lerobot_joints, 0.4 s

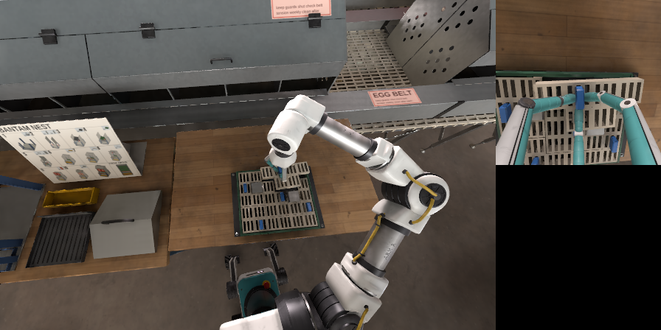R joints 148 44 -100 94 -70 106 -5, 595 -190 86, -2 -11 -99, -58 -81 10, 14, tips 0 -10 200, 12 8 202, -14 9 200. Torso joints 73. Base. Camera 412 -19 721, 35 -8 -93, -22 -98 0
{"j1.pos": 147.8, "j2.pos": 43.6, "j3.pos": -100.5, "j4.pos": 94.0, "j5.pos": -69.6, "j6.pos": 106.4, "j7.pos": -4.8, "grip.pos": 8, "thumb_x.pos": 0.0, "thumb_y.pos": -10.3, "thumb_z.pos": 200.1, "index_x.pos": 12.1, "index_y.pos": 7.9, "index_z.pos": 201.6, "middle_x.pos": -13.5, "middle_y.pos": 8.7, "middle_z.pos": 199.6, "t1.pos": 73.1, "forward.pos": 0.0, "left.pos": 0.0, "turn_left.pos": 0.0}

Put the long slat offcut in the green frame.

{"j1.pos": 147.1, "j2.pos": 44.3, "j3.pos": -101.0, "j4.pos": 95.1, "j5.pos": -69.5, "j6.pos": 105.7, "j7.pos": -2.1, "grip.pos": 0, "thumb_x.pos": 0.0, "thumb_y.pos": 1.0, "thumb_z.pos": 196.5, "index_x.pos": 3.0, "index_y.pos": -3.6, "index_z.pos": 197.1, "middle_x.pos": -7.2, "middle_y.pos": 3.0, "middle_z.pos": 196.9, "t1.pos": 73.0, "forward.pos": 0.1, "left.pos": 0.0, "turn_left.pos": 0.0}
